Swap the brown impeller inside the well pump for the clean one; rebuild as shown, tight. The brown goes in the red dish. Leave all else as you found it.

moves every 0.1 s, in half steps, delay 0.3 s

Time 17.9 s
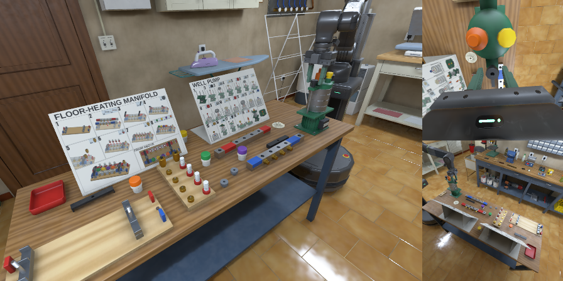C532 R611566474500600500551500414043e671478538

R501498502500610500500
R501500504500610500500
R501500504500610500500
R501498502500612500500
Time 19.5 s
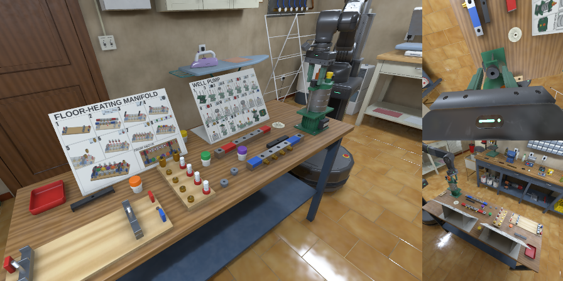C532 R610566474500600500466500594043e671479538

R501498502500610500500
R501498502500612500500
R501498502500612500500
R501498502501610502500
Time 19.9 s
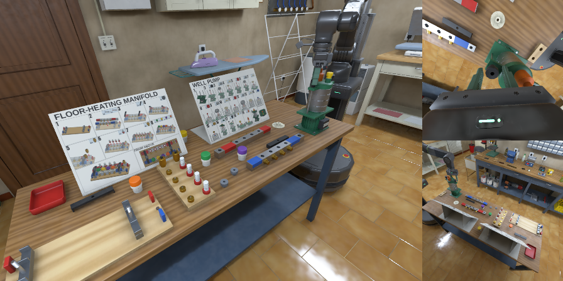C532 R610566474500600500546500589043e671479538

R501498502501610502500
R503498501498610501500
R501498502498586501500
R501498502500542500500
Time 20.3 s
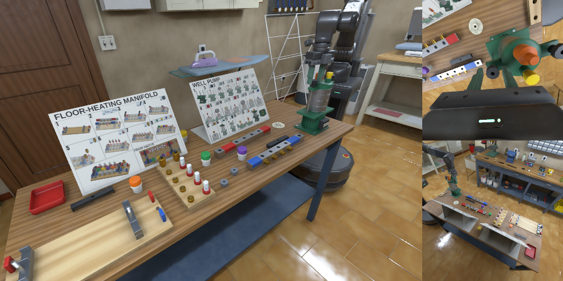C532 R610566474500600500597500525043e671479538

hold
hold
R501500504500500500460
R501498504500500500460
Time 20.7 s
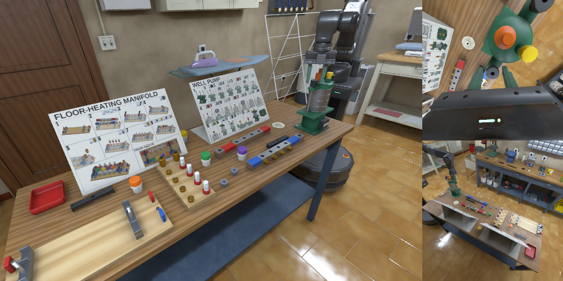C532 R610566474500600500594500467043e671478538

R501498502500498500460
hold
hold
R501498502500500500471
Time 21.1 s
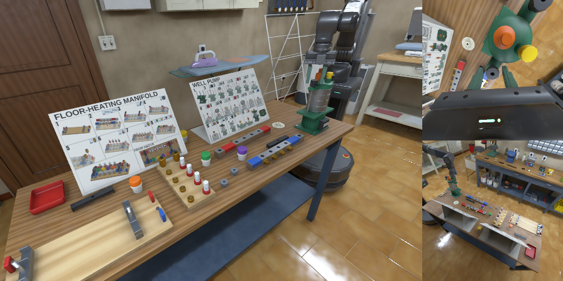C532 R610566474500600500594500465043e671478538

hold
hold
R501498502500476500500
R501498502498432501500
R501498502498400501500
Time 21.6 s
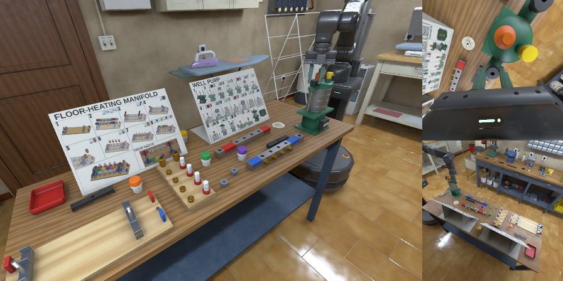C532 R610566474500600500594500466029e671479538

R501498502500390500500
R503498501500390500500
R503498501500390500500
R503498501500390500500
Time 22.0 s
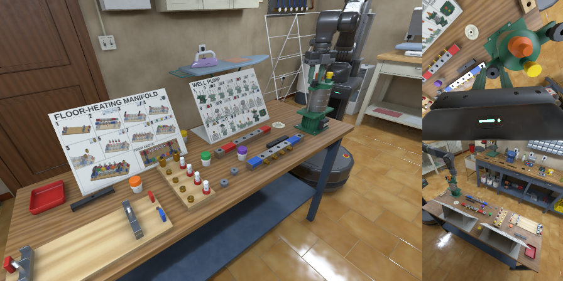C532 R610566474500600500598500520029e671478538

R503498501500388500500
R501498502500388500500
R501498502500390500500
R503498503500390500500
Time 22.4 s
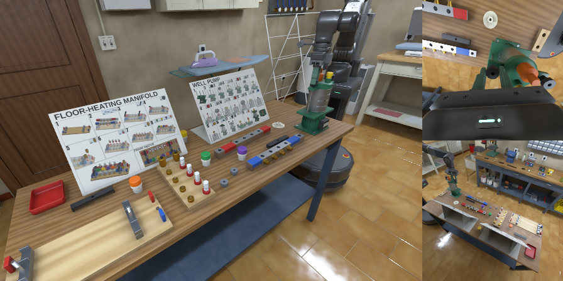C532 R610566474500600500551500586029e671478538

R503498503500390500500
R503498503500388500500
R503498503500388500500
R503498503500390500500
